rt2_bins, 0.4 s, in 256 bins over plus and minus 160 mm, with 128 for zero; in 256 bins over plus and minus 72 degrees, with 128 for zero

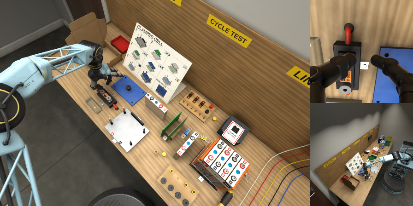R 652 -560 852, 0 2 -100, 0 -100 -2, 23, tips 0 -20 173, 30 120 161, 0 26 178, -30 125 157. Base. Camera 74 -358 1712, 29 -35 -89, -71 -70 4

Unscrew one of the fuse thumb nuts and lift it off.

0 121 141 129 128 128 128 214 128 113 134 128 129 126 128 128 128 128 128 128 128 128 128
